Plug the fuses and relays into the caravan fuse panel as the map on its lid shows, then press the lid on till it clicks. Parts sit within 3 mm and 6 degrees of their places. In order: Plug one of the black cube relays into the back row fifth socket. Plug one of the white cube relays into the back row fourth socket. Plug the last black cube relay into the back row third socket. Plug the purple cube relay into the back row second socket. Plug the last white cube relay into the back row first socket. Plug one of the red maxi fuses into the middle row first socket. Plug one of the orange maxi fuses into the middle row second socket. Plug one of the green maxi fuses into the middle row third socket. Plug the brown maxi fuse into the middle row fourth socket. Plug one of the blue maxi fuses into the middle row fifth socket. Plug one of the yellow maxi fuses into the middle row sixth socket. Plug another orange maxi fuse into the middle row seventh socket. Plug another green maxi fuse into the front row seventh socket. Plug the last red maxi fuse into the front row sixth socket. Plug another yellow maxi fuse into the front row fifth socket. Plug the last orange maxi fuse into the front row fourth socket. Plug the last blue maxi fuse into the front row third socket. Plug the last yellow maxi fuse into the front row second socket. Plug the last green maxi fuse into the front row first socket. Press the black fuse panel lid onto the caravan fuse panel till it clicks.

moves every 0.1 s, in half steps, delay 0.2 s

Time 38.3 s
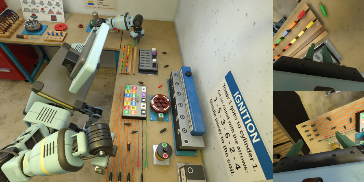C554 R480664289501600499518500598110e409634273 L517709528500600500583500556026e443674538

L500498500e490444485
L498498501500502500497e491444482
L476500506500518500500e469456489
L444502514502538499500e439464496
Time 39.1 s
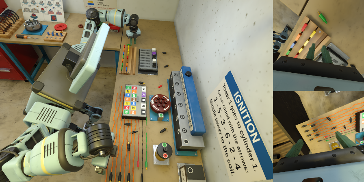C554 R480664289501600499518500598110e409634274 L507710530500600500594500534023e430653533

L450528513501534502500
L480522506501514502500
hold
hold
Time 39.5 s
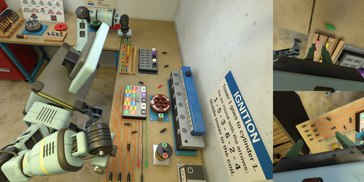C554 R480664289501600500518500598110e409634273 L491714534501600500600499497023e414652533

hold
hold
L499510498
L498522496
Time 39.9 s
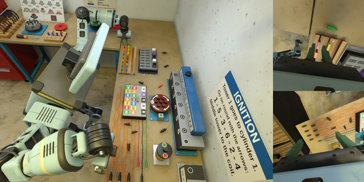C554 R480664289501600499518500598110e409634273 L490716534500600500600500496023e413652533

L499528498
L500526500
L500518500
L500510500500502500477
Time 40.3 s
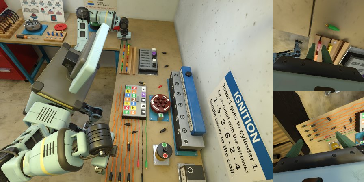C554 R480664289501600499518500598110e409634274 L490720534500600500600500496023e414653533

L500504500
hold
hold
L500498500
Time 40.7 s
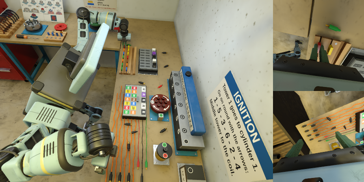C554 R480664289501600499518500598110e409634274 L490722534500600500600500495008e414654533

L500486500
L502468499500496500500
L516442496500484500500
L536426490498468501500
L566444484498444501500e567482494
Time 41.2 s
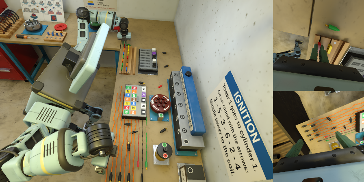C554 R480664289501600499518500598110e409634274 L491717533500600500600500498008e414652533

L591474480500424500500e591486493
L599492478500418500500e598500494
L594498478500420500500e592524499
L588500479499424498500e588534499
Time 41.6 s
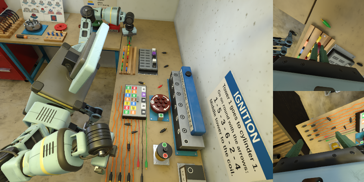C554 R480664289501600499518500598110e409634274 L504707530500600500594500535008e427650532

L583502481499428498500e580514485
L579502483501430497500
L586506480501424497500
L593512476501420497500
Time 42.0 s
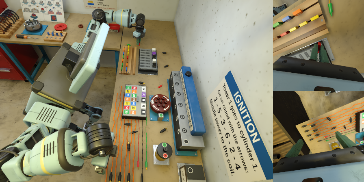C554 R480664290501600499518501598110e409634274 L523707526499600500559501580008e446654530

L574524482500440500500
L540536490499468498500
L514532497501488497500
L503522501
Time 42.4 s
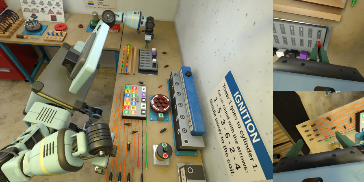C554 R480664289501600499518500598110e409634274 L540710522499600500511500599008e464649519

L500512500
L501508502500500500500
hold
hold
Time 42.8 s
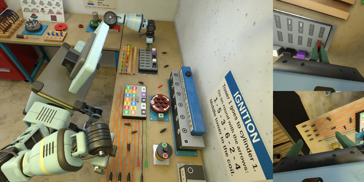C554 R480664289501600499518500598110e409634274 L542715522500600500505500600008e466651519

L500518500
L502530499
L502536499
L501542502
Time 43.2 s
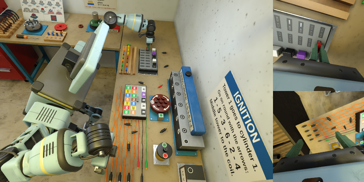C554 R480664289501600500518500598110e409634273 L542716522500600500505500600008e466651519

L501538502
hold
L501522502
L501510502
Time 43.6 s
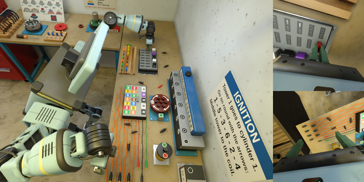C554 R480664289501600500518500598110e409634273 L542717521500600501505499600008e466652519

L502508499e499496498
hold
hold
hold
